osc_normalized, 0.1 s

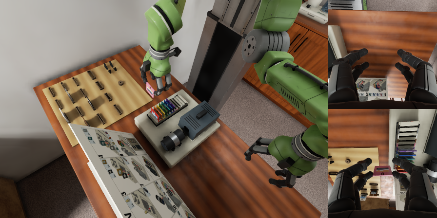R 343 8 162, 1 -9 -100, 0 100 -9, 46, tips 19 -31 147, 18 31 147, -18 32 147, -18 -32 147. L 258 444 150, 0 0 -100, 0 100 0, 67, tips 18 41 146, 18 -41 146, -18 -41 146, -18 41 146. Base. Camera 600 329 623, -39 -39 -83, -78 62 8

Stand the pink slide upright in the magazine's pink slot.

[-0.089, 0.107, 0.013, -0.011, 0.002, 0.007, 0.27, 0.000, 0.000, 0.000, 0.000, 0.000, 0.000, 0.000, -0.007, -0.004, 0.000, 0.000, 0.000, 0.000, 0.000, 0.000, 0.000, 0.000, 0.000, -0.06, 0.000, 0.000, 0.000, 0.000, 0.000, 0.000, 0.000, 0.000, 0.000, 0.000, 0.000, 0.000, 0.000, 0.000, 0.000]
